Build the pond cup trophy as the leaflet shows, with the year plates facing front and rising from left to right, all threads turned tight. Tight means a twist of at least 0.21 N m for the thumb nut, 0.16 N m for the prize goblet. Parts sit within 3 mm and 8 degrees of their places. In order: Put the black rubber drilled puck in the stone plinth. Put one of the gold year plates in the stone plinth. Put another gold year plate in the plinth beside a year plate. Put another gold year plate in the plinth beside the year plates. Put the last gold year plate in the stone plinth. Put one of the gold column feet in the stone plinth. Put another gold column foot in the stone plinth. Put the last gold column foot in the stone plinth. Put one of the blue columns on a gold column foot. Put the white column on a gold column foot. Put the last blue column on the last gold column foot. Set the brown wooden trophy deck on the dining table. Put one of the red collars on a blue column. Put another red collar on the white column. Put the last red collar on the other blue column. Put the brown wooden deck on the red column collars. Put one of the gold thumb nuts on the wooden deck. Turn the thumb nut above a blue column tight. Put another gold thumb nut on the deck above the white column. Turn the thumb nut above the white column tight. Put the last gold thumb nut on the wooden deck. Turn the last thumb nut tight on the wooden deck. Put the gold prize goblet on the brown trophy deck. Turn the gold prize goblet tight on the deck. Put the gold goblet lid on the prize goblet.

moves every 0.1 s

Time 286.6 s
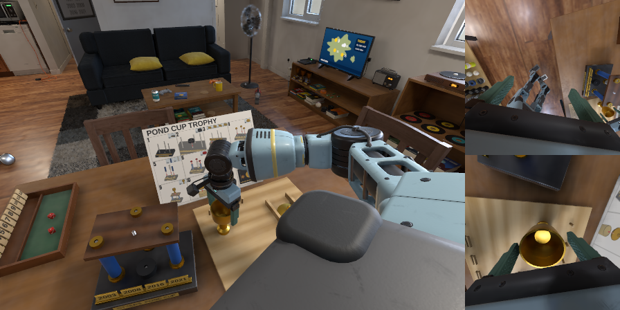C536 R493642365500600499432501573095e567570349 L413555224499600500508500600110e386523156 E454537

R500500500501500500460
R500500500501500500460
R500500500500500500460
R500500500500500500460
R500500500500500500490
R500500500500500500490
R500500500500500500490
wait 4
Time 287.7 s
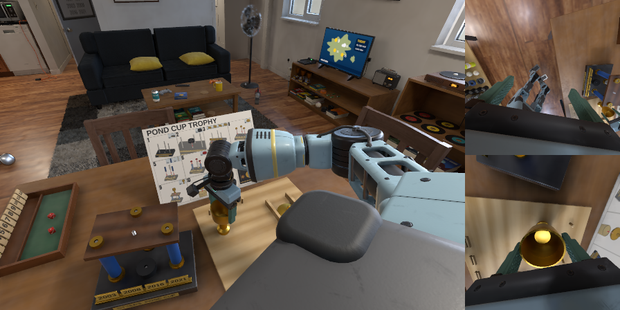C536 R493642365500600500432500573075e567570349 L413555224499600500508500600110e386523156 E454537

R500490500
R499477499499498500500
R491460495500491501500
R483449490500483500500
R476445486500476500500e482482507
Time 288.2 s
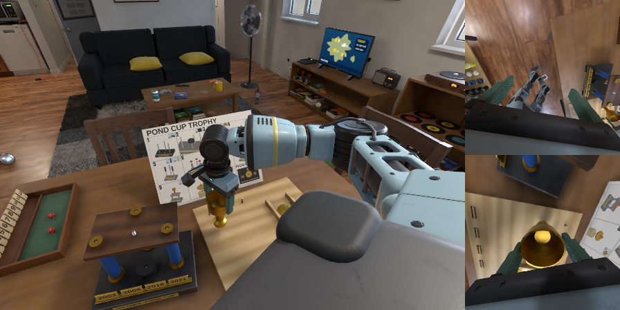C536 R490627363500600500423500564075e566566350 L413555224499600500508500600110e386523156 E454537

R472445483500472500500
R470445482500470500500
R469445481500469500500
R465450479500467500500
R460458476500466500500
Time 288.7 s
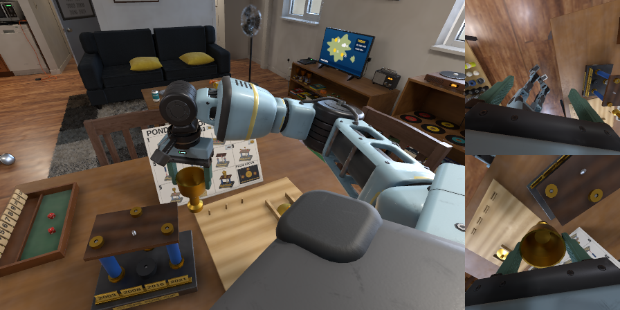C536 R473598353500600500401500512075e550557353 L413555224499600500508500600110e386523156 E454537

R453473471500465500500e449487497
R448488468500465500500e446491493
R448501468500468500500e447497489
R452508471500472500500e453502486
R464509477500479501500e465502487
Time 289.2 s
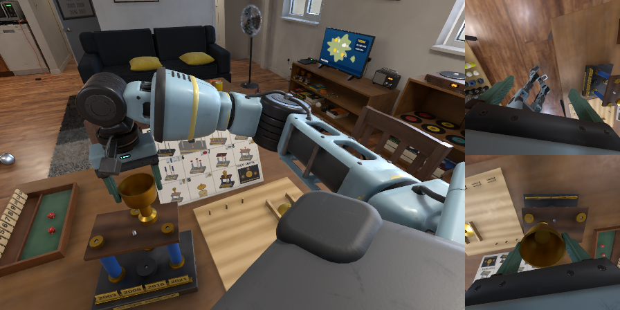C536 R447592337501600499412500453075e522553349 L413555224499600500508500600110e386523156 E454537

R477507485500486501500
R489503493
hold
R500500500500500500500
hold
hold
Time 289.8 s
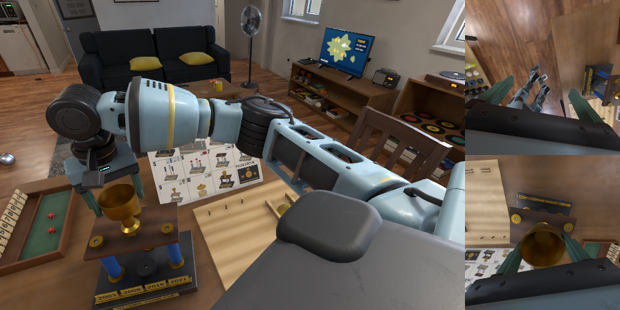C536 R441595333500600500419500442075e516554346 L413555224499600500508500600110e386523156 E454537

R500502500
R500504500
R501507500
R500508500
R500505500
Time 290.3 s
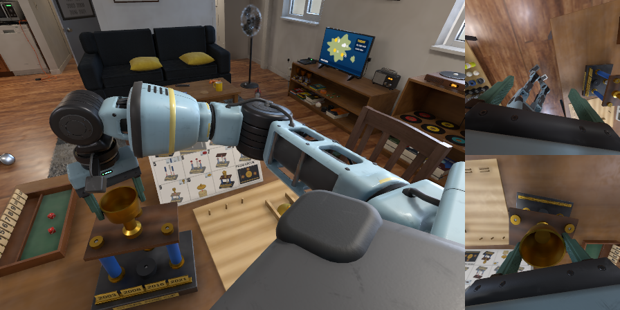C536 R441597333500600499419500442075e516555346 L413555224499600500508500600110e386523156 E454537

hold
hold
R500501500500500500504
R500503500500504500500
R500503500500522500500
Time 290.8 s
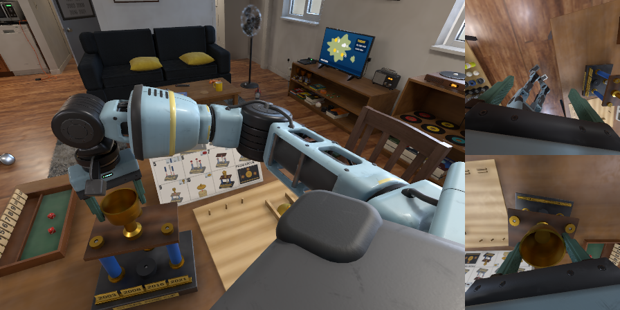C536 R441599333500600500415500447075e516556346 L413555224499600500508500600110e386523156 E454537

R500500500500542500500
R499500500500552501500
R499500500500554501500e500501500
R499500500500554500500
R499500500500554500500
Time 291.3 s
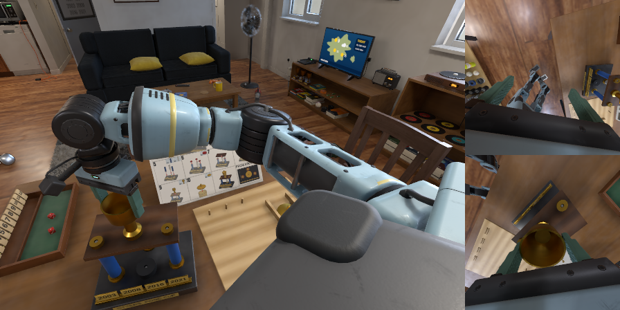C536 R441599333500600499408501540075e516557346 L413555224499600500508500600110e386523156 E454537

R499500500500554500500
R499500500500553500500
R500500500501553500500e500502500
R499500500501554500500e500498501
R499500500501554500500e501492502
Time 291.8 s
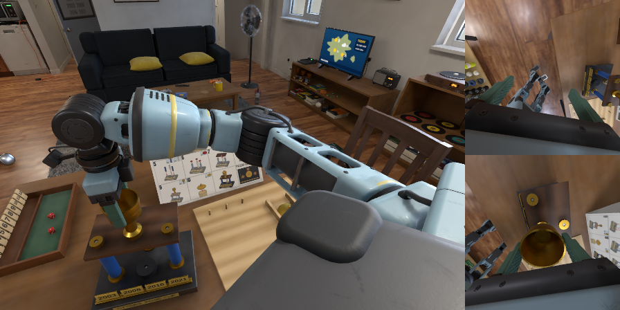C536 R441599333500600499474501597075e516559345 L413555224499600500508500600110e386523156 E454537

R499500500501554500500
R499500500501554500500e501498500
R499500500501554500500
R499500500501554500500
R499500500501554500500
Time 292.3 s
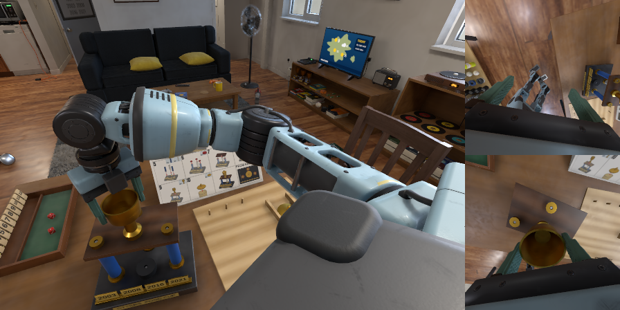C536 R441599333500600499575501566075e516558346 L413555224499600500508500600110e386523156 E454537

R500500500501553499500
R499500499500553499500e499498500
R499500499500554499500e500490501
R499500500500554499500
R499500500500554499500
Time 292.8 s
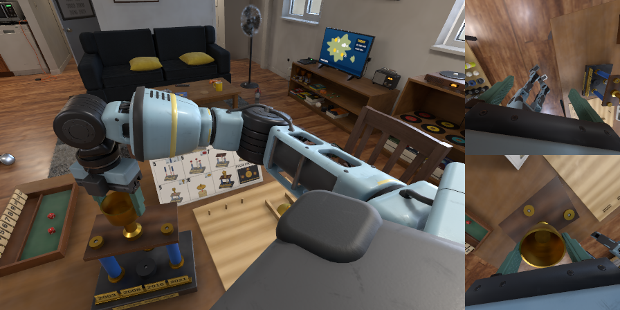C536 R441599333499600499596500473075e516558346 L413555224499600500508500600110e386523156 E454537

R499500500500554499500e499501499
R499500499500554499500
R499500499500550499510
R499500499500531500500
R500500500500512500500
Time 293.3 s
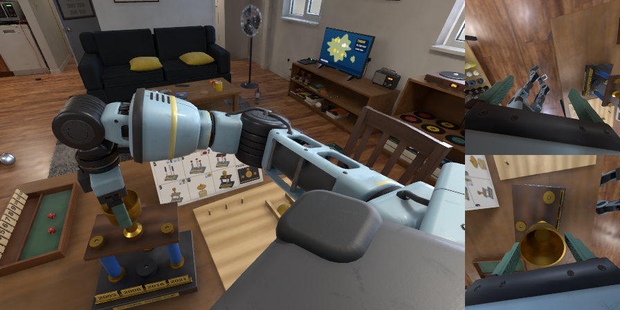C536 R441599333500600500549500413085e516559345 L413556224499600500508500600110e386523156 E454537

hold
R501500501500496499500
R500500500500476500500
R499499500500456500500e501494502
R500499500500446500500
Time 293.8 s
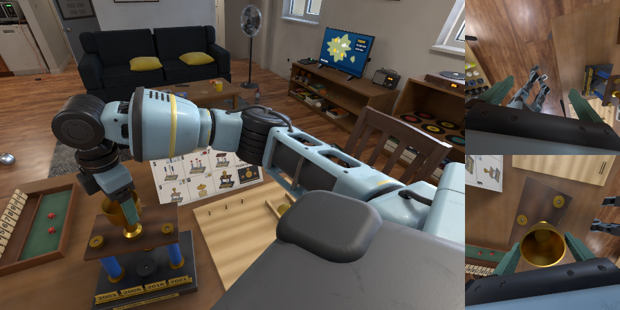C536 R441598333500600500581500441085e516558346 L413555224499600500508500600110e386523156 E454537

R500500500500445500500
R500500500500445500500
R500500500500444500500e501495500
R500500500500444500500
R500499500500445500500
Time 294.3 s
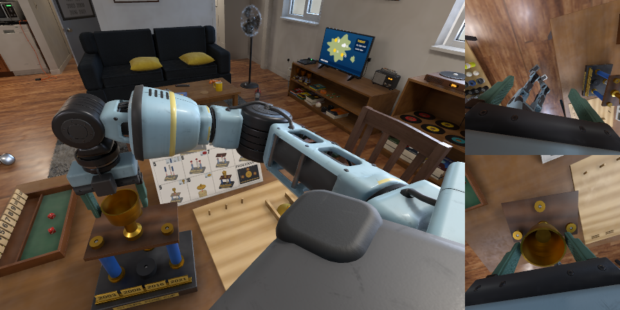C536 R440599333499600500592501540085e516556346 L413556225499600500508500600110e386523156 E454537

R501501500500445499500
R500500500500444500500e500496501
R500500500500444500500
R500500500500445500500
R500500500500445500500
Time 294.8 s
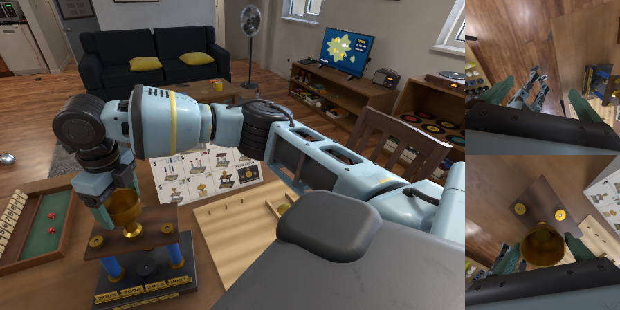C536 R441599333500600500513500599085e516555346 L413555224499600500508500600110e386523156 E454537

R500500500500444500500e500495500
R500500500500444500500
R500499500500445500500
R500501499500445500500
R500500499500444500500
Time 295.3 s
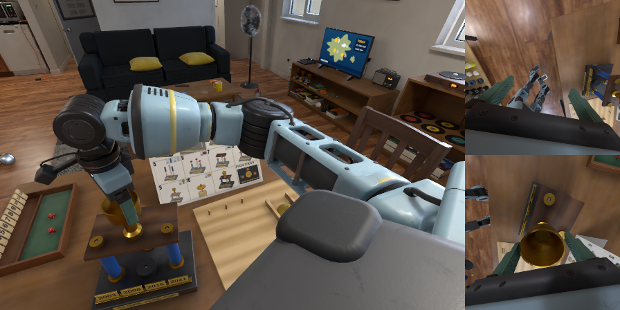C536 R441599333499600499421500561085e516554346 L413556225499600500508500600110e386523156 E454537

R500500500500444500500e500496501
R500500500500445500500
R500500501500445500500
R500499500500444500500
R500500500500444500500e500496500
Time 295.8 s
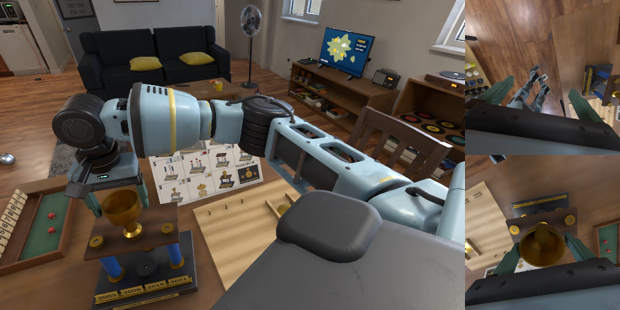C536 R441599333500600499407500463085e517553346 L413555224499600500508500600110e386523156 E454537

R500500500500445500500
R500500500500445500500
R500501500500444500500 L500500500
R500500500500444500500
R500500500499449500484e501496501
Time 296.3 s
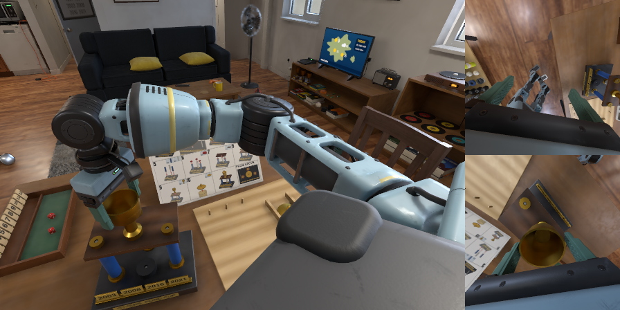C536 R441599333500600500474500403085e516553346 L413555224499600500508500600110e386523156 E454537

R500500500499468500500
R500500500500488500500
hold
hold
hold
R500499500500523500500
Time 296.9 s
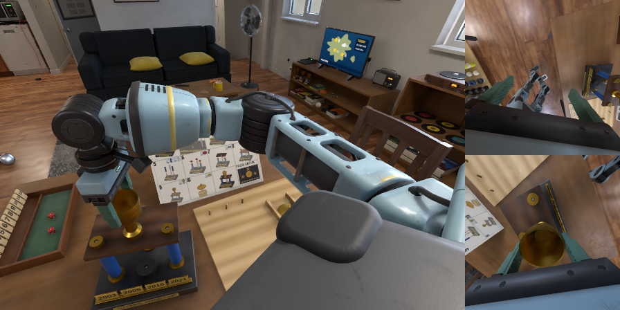C536 R441599333501600499503499400074e517551346 L413555224499600500508500600110e386523156 E454537

R500500500500546500500
R500500500501555500500
R500500500501556500500e500500500
R500500499501556500500
R500500499501555500500
